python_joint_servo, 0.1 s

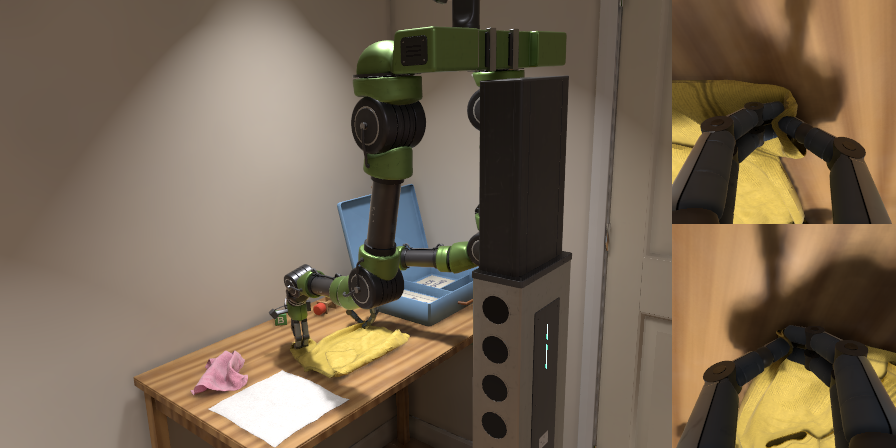R joints -13 -4 88 11 -46 162, 485 -112 15, 0 0 -100, -90 -43 0, 0, tips 0 -3 139, 12 9 143, -12 8 143. L joints -10 4 80 14 -46 157, 535 119 15, 0 0 -100, 90 -44 0, 0, tips 0 3 139, 12 -8 143, -12 -7 143. Torso joints 745. Base. Camera -714 1196 782, 68 -69 -24, -72 -69 -5
right.servo_j([-0.227, -0.068, 1.541, 0.196, -0.798, 2.832])
right.gripper.move(0.000)
right.move_thumb(0.000, -0.003, 0.139)
right.move_index(0.012, 0.009, 0.143)
right.move_middle(-0.012, 0.008, 0.143)
left.servo_j([-0.179, 0.063, 1.395, 0.253, -0.796, 2.746])
left.gripper.move(0.000)
left.move_thumb(0.000, 0.003, 0.139)
left.move_index(0.012, -0.008, 0.143)
left.move_middle(-0.012, -0.007, 0.143)
torso.move(0.745)
base.move(0.000, 0.000, 0.000)

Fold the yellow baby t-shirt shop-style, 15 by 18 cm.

right.servo_j([-0.226, -0.077, 1.549, 0.196, -0.797, 2.831])
right.move_thumb(0.000, 0.016, 0.127)
right.move_index(0.012, -0.010, 0.134)
right.move_middle(-0.012, -0.010, 0.134)
left.servo_j([-0.177, 0.054, 1.404, 0.254, -0.798, 2.744])
left.move_thumb(0.000, -0.016, 0.128)
left.move_index(0.012, 0.011, 0.134)
left.move_middle(-0.012, 0.011, 0.134)
